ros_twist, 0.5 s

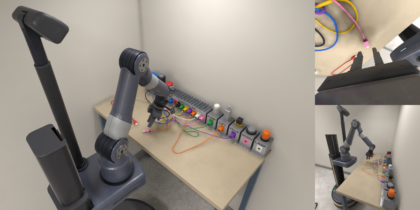R 375 138 73, -34 25 -91, -61 -79 1, 32. Base. Camera -222 -645 939, 52 61 -60, 75 -66 -3

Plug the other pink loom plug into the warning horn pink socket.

twist: {linear: {x: -0.016, y: 0.025, z: -0.020}, angular: {x: 0.00, y: 0.00, z: 0.02}}
gripper: {position: 0.032}
cmd_vel: {linear: {x: 0.000, y: 0.000}, angular: {z: 0.000}}
